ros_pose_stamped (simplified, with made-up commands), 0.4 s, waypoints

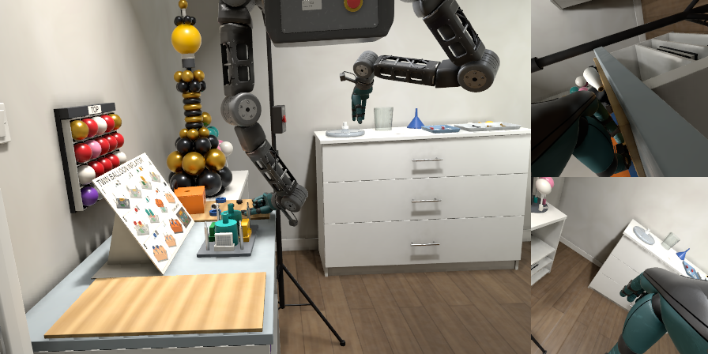R 370 -139 324, 0 0 -100, 100 -1 0, 96, tips 15 -12 123, 21 106 124, 4 106 125, -13 107 122. L 227 283 17, 4 95 -32, -100 5 2, 8, tips 14 -30 124, 16 -60 125, 6 -45 63, -10 -43 55. Base. Camera -1239 100 476, 97 7 -22, 6 -100 -6
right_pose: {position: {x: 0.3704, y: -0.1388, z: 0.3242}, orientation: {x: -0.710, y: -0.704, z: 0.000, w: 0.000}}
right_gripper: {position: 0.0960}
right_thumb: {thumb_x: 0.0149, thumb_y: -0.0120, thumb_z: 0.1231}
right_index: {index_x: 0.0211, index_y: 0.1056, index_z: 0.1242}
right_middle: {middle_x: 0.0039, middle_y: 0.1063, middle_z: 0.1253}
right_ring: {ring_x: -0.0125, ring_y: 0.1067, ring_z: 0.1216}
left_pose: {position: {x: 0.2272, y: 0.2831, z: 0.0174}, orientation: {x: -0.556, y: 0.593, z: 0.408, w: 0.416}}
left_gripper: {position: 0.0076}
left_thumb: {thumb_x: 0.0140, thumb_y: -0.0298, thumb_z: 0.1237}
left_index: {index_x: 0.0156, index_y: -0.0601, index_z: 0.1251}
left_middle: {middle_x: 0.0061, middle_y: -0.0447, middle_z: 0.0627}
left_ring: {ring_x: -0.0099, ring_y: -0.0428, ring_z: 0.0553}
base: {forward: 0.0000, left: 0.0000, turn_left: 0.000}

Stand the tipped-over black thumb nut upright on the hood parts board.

right_pose: {position: {x: 0.3702, y: -0.1388, z: 0.3242}, orientation: {x: -0.710, y: -0.704, z: 0.000, w: 0.000}}
left_pose: {position: {x: 0.2267, y: 0.2837, z: 0.0195}, orientation: {x: -0.556, y: 0.594, z: 0.408, w: 0.415}}
left_gripper: {position: 0.0000}
left_thumb: {thumb_x: 0.0166, thumb_y: -0.0409, thumb_z: 0.1206}
left_index: {index_x: 0.0168, index_y: -0.0507, index_z: 0.1222}
left_middle: {middle_x: 0.0060, middle_y: -0.0448, middle_z: 0.0627}
left_ring: {ring_x: -0.0099, ring_y: -0.0424, ring_z: 0.0555}
base: {forward: -0.0002, left: 0.0000, turn_left: 0.000}
